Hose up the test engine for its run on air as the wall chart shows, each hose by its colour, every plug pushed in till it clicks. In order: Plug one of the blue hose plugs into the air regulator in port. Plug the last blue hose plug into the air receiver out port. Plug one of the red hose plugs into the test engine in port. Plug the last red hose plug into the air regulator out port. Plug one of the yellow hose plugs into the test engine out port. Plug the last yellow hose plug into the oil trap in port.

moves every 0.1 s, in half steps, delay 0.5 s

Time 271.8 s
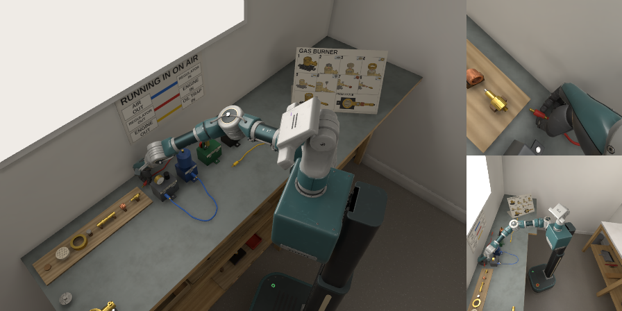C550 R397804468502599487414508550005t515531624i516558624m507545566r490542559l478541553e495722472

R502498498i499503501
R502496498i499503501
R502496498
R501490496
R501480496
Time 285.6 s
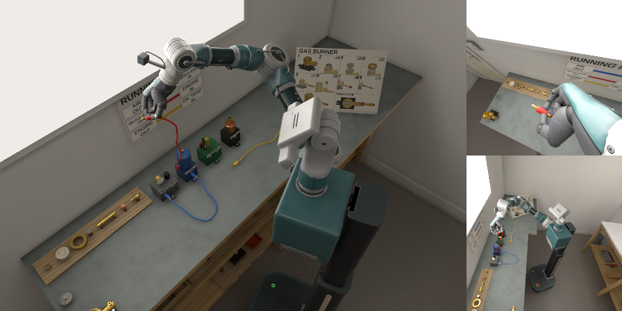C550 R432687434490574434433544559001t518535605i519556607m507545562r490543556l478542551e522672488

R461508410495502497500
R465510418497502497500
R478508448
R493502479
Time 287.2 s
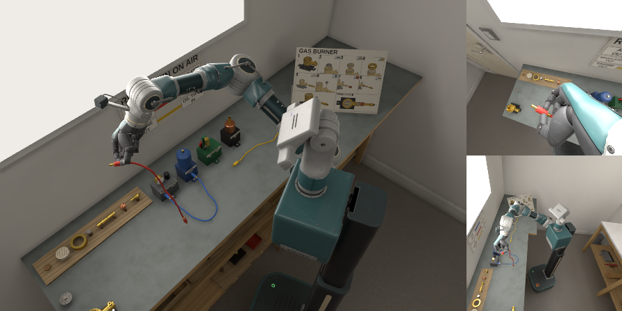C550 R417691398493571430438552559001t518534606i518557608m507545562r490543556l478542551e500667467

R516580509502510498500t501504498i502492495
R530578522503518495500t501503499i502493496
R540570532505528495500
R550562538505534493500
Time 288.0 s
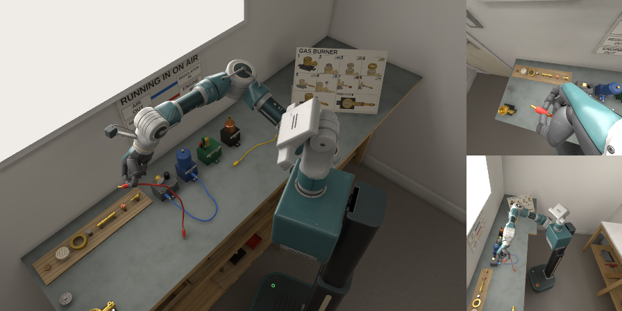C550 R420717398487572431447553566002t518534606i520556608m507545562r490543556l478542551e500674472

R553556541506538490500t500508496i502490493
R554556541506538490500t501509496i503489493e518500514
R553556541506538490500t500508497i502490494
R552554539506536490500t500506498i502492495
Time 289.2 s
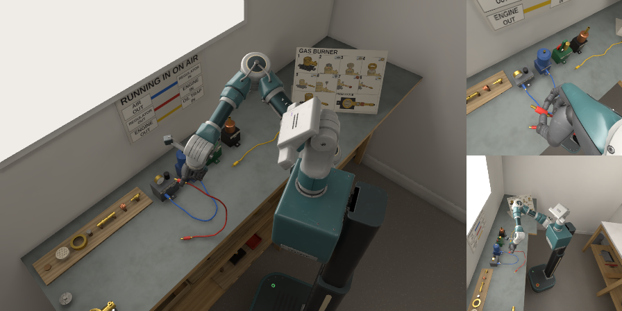C550 R452754428457583466524547585002t518534606i520556607m507545562r490543556l478542551e513678485

R550556540506538490500
R550556540506536490500
R551558542504536491500
R551558546504536491500
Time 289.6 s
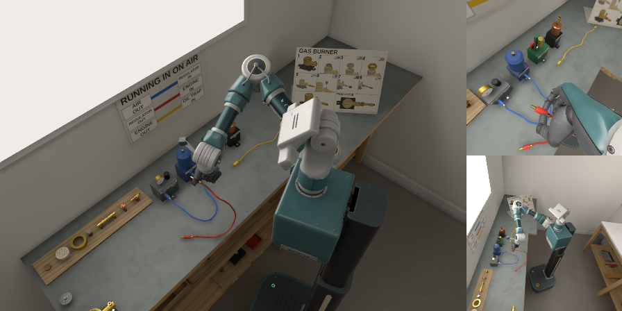C550 R463766438455587481550542576002t518534606i519556607m507545562r490543556l478542551e514682487

R549560552503524495500
R543558562500506500500e571552541
R537552572495486505500t500505498i501493496e605562548
R532550577492474510500t500506497i501492495e627558545
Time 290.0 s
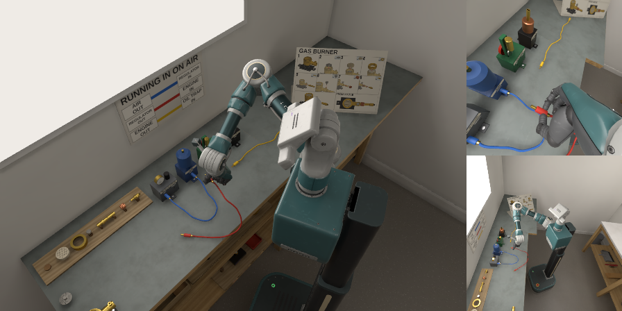C550 R473778448458590497571536561002t518534606i519556607m507545562r490543556l478542551e517690491

R522554571492470512500t501508496i502490494
R510556561494474510500t501510495i502489493
R488542548497484505500t501511495i502488492e548538505
R475520534t501512493i499487490
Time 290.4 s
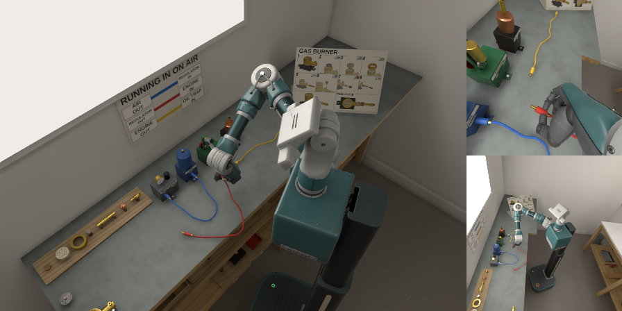C550 R481790460459591500577535554002t518534606i519556607m507545562r490543556l478542551e524697496

R482506519t502511495i500488492
Rt501509496i502490493
R502498498500500502500t500504498i501494496r500501499l500500499
hold
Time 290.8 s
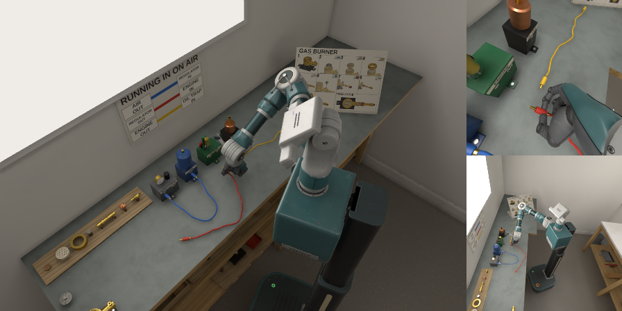C550 R483802475454588486562543565001t518534606i522556607m507545562r490543556l478542551e548708503

Rt500503498
hold
hold
hold
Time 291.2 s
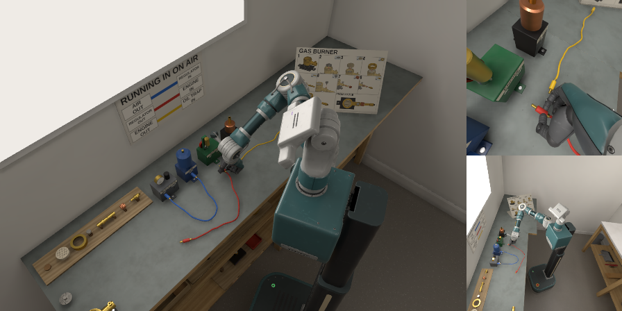C550 R481803477454588486562543566001t519534606i519556607m507545562r490543556l478542551e548710503

hold
R502498500
hold
hold
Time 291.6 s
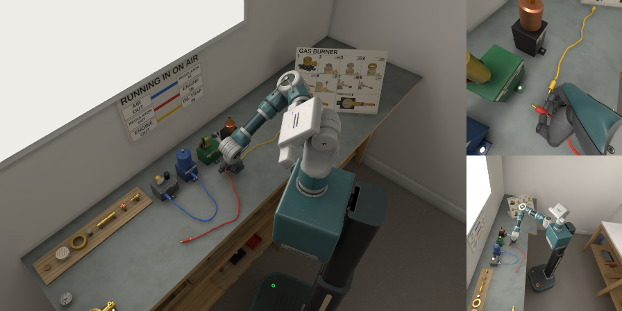C550 R481803477453587486562544566001t519534606i519556607m507545562r490544555l478542550e548710503

hold
R490496509498494498500t499506497i502491494r500499501l501500501
R480494521497488495500t499507497
R472492531495486495500t500509496i503488493
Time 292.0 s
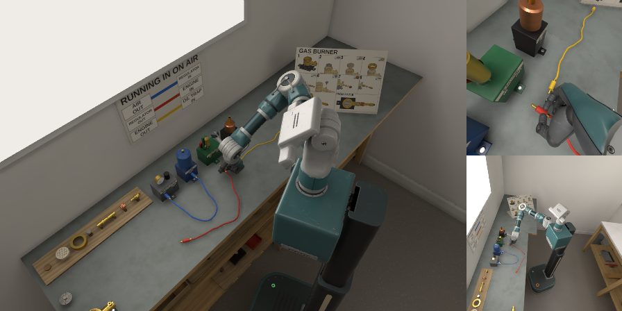C550 R481803478453587486562544566001t519534606i519556607m507545562r490544555l478542550e549710503

R469492534495486495500
R472494529495490497500
R478496519
R488498509
hold
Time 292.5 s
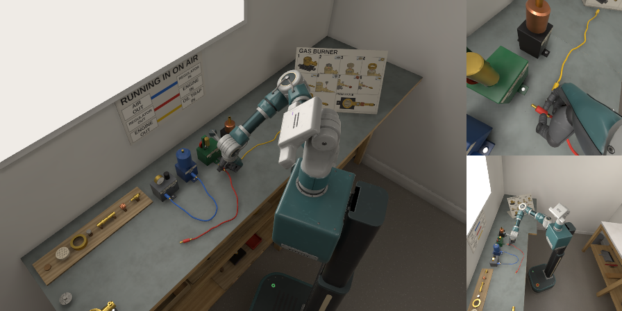C550 R478802481456588482559543568001t518534606i519556607m507545562r490543556l478542551e548709503

R502498498502500500500
hold
hold
R500500498
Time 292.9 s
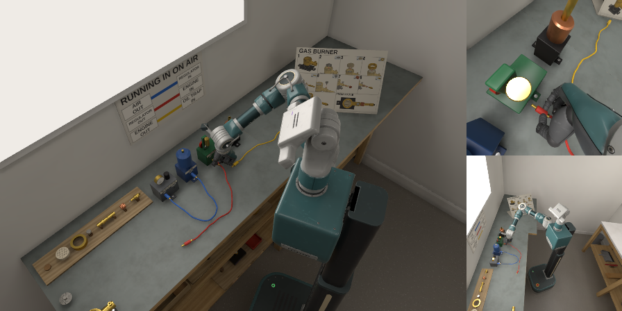C550 R473801487459588477556544570001t518534606i519556608m507545562r490543556l478542551e546708502

R498500500
R497500503498502500500
R497500503
R497500503
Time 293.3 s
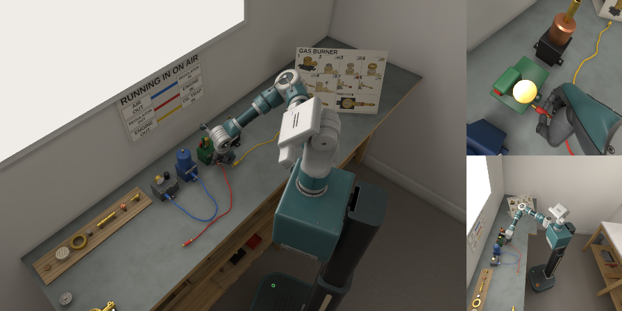C550 R473801487460589477556544571001t518534606i519556608m507545562r490543556l478542551e546708502

R496498501
R498496500
R498496500
R497498503502502500500
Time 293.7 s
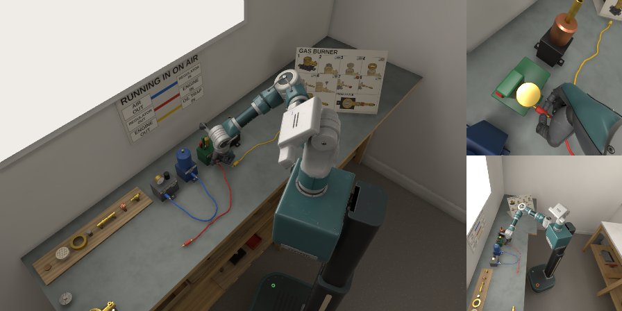C550 R472802488459588477557544570001t518534606i519556608m507545562r490543556l478542551e546708502

R493498504t500511495i503487492
R490498502500502500500t500513494i503485490
R492498502500502502500t501516492i504483488
Rt502518490i504482486
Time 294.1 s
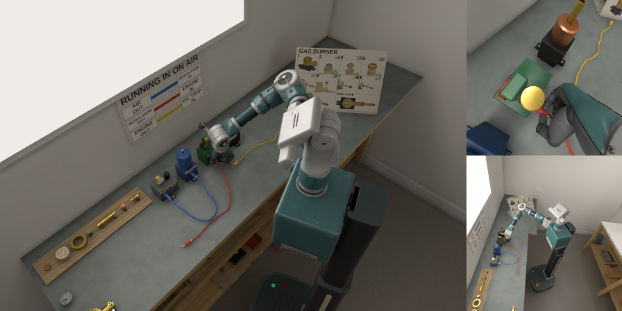C550 R471802488459588477556544570001t518534606i519556608m507545562r490543556l478542551e545708502

Rt503520489i505480484
R498498498500500500500t503522487i505478482
hold
hold
